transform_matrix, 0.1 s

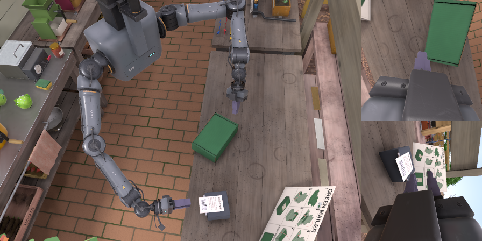R 696 -303 153, 56 81 -16, 9 14 99, 26. L 558 189 235, 30 -37 -88, -95 -17 -26, 0. Base. Camera 995 -475 1408, -43 31 -85, 69 72 -9
right matrix: -0.824 0.088 0.559 0.696 0.566 0.136 0.813 -0.303 -0.005 0.987 -0.161 0.153; gripper: 0.026
left matrix: 0.053 -0.952 0.303 0.558 -0.911 -0.170 -0.375 0.189 0.408 -0.256 -0.876 0.235; gripper: 0.000
base: 0.000 0.000 0.000

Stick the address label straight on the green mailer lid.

right matrix: -0.824 0.088 0.560 0.697 0.567 0.136 0.812 -0.303 -0.004 0.987 -0.162 0.134
left matrix: 0.052 -0.951 0.303 0.558 -0.911 -0.170 -0.375 0.189 0.409 -0.257 -0.876 0.217
